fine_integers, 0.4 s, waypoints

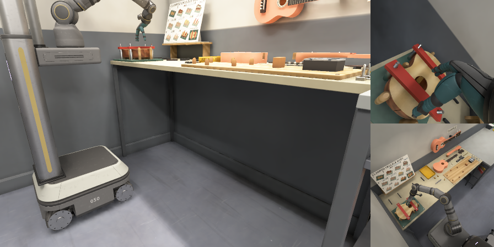R 537 131 943, -1 0 -100, -7 100 0, 81, tips 13 -11 103, 20 89 104, 5 89 106. Base. Camera -229 -1298 877, 59 74 -32, 78 -63 -1
53726,13097,94254,1122,-31345,-38,8060,1255,-1073,10299,1994,8930,10424,525,8881,10567,0,0,0

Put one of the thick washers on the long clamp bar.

53711,7944,93228,-2087,-31291,-34,5807,1258,617,10402,1991,7571,10576,527,7759,10470,-4,19,0
